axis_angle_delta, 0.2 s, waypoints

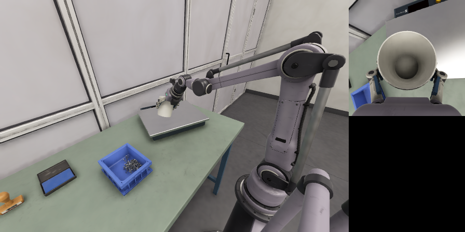R 552 -86 171, 61 -8 -79, -49 -82 -29, 80. Camera 58 412 548, 55 -64 -53, -76 -65 0

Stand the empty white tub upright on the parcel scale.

position: 0.7 -4.2 -0.6; rotation: -0.99 -0.15 0.05 9.4; gripper: 7.1
